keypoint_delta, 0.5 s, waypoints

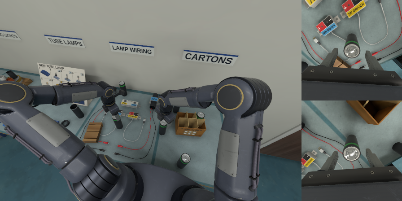R 81 655 376, 0 100 0, 64 0 -77, 74. L -229 642 422, 0 100 0, 64 0 -77, 74. Base. Camera 799, 0 77 64, 100 0 0

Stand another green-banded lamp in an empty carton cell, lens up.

R499500500505500495496499506 L501514500494500505504500494 B500500500
